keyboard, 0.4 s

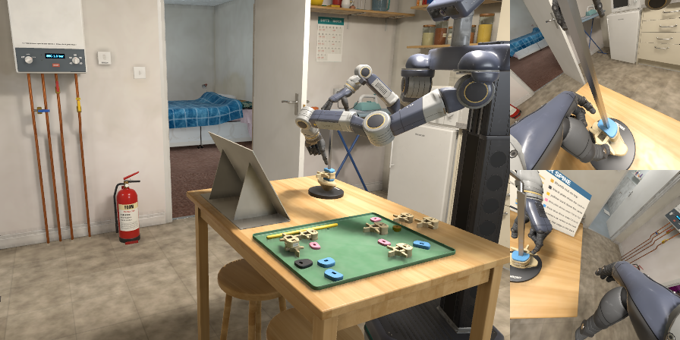R 380 237 1939, 0 100 0, -100 0 -5, 96, tips 15 -12 123, 21 106 124, 4 106 125, -13 107 122, -28 104 102. L 297 383 1706, 38 92 -2, -6 1 -100, 42, tips 15 -7 124, 15 -85 126, 6 -44 68, -10 -40 59, -22 -40 53. Base. Camera 1275, 0 25 97, 100 -1 0

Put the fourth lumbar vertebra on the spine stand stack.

L> d17 r8 s71 q3 l2 middle 0 0 5 ring 0 1 1 little 1 2 4
